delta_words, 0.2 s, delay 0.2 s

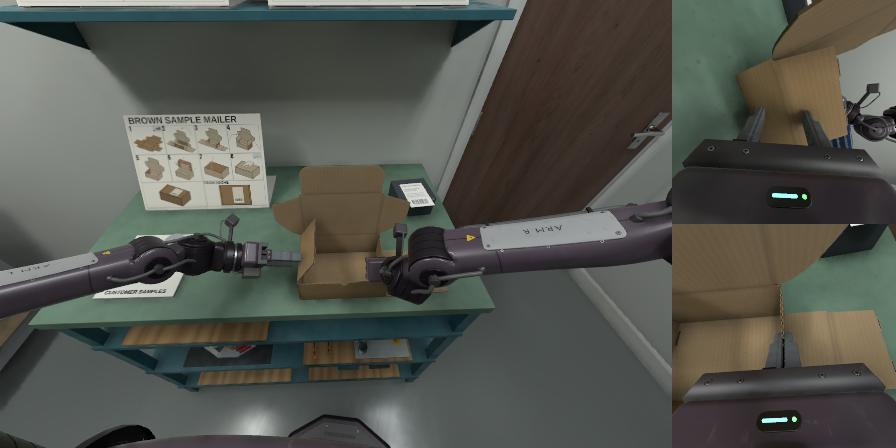R 120 527 372, -4 71 70, 100 0 5, 2. L -108 494 352, 88 42 24, 48 -81 -34, 54. Base. Head 6 46. Camera 576, 0 72 69, 100 0 0

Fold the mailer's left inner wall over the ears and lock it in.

R left 2 tipaway 0 close 2 L right 20 near 2 tipaway 3 ccw 7 tipleft 15 open 1 B500500500
